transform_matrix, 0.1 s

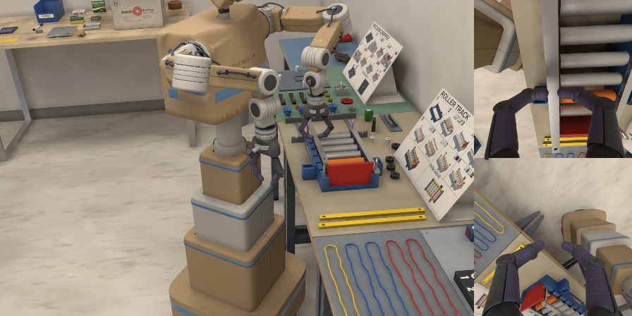R 342 -328 185, 0 0 -100, -98 18 0, 27, tips 0 -22 146, 0 21 147. L 323 78 118, 1 2 -100, 83 56 2, 12, tips 0 15 129, 0 -14 130. Base. Camera 949 -1432 995, -47 73 -50, 86 51 -5
right matrix: -0.182 -0.983 0.001 0.342 -0.983 0.182 0.002 -0.328 -0.002 -0.001 -1.000 0.185; gripper: 0.027; thumb: 0.000 -0.022 0.146; index: 0.000 0.021 0.147
left matrix: -0.565 0.825 0.009 0.323 0.825 0.565 0.015 0.078 0.008 0.016 -1.000 0.118; gripper: 0.012; thumb: 0.000 0.015 0.129; index: 0.000 -0.014 0.130
base: 0.000 0.000 0.000

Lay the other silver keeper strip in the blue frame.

right matrix: -0.182 -0.983 -0.001 0.342 -0.983 0.182 0.002 -0.328 -0.002 0.001 -1.000 0.185
left matrix: -0.565 0.825 0.010 0.322 0.825 0.564 0.029 0.079 0.018 0.025 -1.000 0.114; gripper: 0.000; thumb: 0.000 0.001 0.121; index: 0.000 0.010 0.111
